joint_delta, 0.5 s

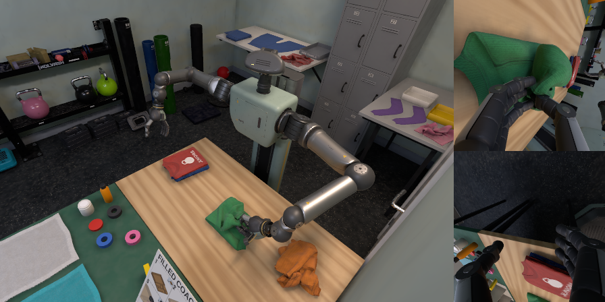R joints 122 103 -107 124 -81 3 -64, 416 -456 900, 37 17 -91, -93 7 -37, 89, tips 0 -54 145, 23 52 147, 0 52 147, -23 53 147. L joints 108 74 -125 102 -44 44 -144, 481 280 853, 0 -76 -66, -4 -65 76, 1, tips 0 8 145, 23 1 144, 0 -10 149, -23 2 144. Torso joints 624. Base. Camera 994 647 1824, -55 -51 -66, -70 71 3

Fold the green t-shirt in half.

R500500500500500500500501t500500500i500500500m500500500r500500500 L500500500500500500500551t500527500i500467503m500477498r500468502
